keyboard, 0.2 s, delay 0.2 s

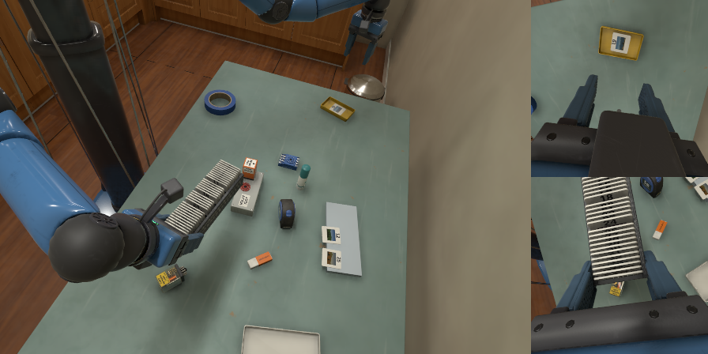R -100 533 275, 29 80 53, 88 0 -48, 62. L 353 538 932, 0 100 1, 80 0 -60, 57. Base. Camera 773, 8 79 61, 99 -11 0

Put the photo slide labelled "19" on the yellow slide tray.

R> a29 f38 w25 q4 x10
